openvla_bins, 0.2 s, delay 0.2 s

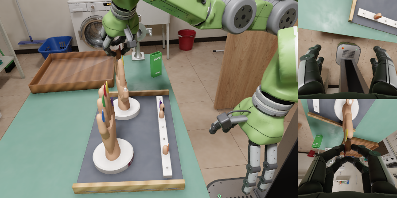R -98 -160 647, -23 37 90, -90 28 -35, 12, tips 18 -13 147, 18 15 146, -18 6 146, -18 -5 146. L 191 123 465, -11 75 66, -22 -66 72, 126, tips 18 74 147, 18 -74 147, -18 -74 147, -18 74 147. Base. Camera 1366, -3 -81 -59

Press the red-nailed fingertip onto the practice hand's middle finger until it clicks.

128 130 129 128 128 128 0 128 132 126 128 123 125 128 123 124 128 133 124 128 128 128 128 128 128 255 128 128 128 128 128 128 128 128 128 128 128 128 128 128 128
